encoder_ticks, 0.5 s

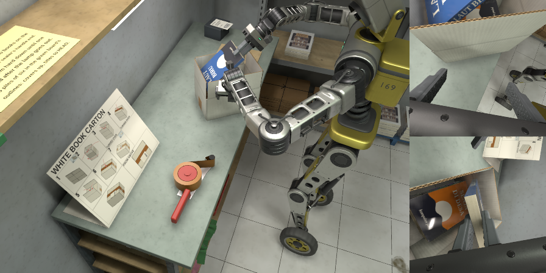R joints 69 30 -68 111 53 -65 -58, 497 21 281, 52 53 -67, 47 48 74, 16. L joints 71 64 -76 112 93 -62 -25, 441 190 199, 18 -46 -87, -93 -37 0, 101. Torso joints 475. Base. Camera 76 1118 1082, 31 -59 -75, -89 -47 0
2839,2384,1277,3311,2648,1305,1392,16,2854,2780,1178,3319,3109,1343,1762,101,475,0,0,2048

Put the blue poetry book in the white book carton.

2835,2314,1232,3197,2660,1292,1351,56,2854,2780,1178,3319,3109,1343,1762,101,476,0,0,2048
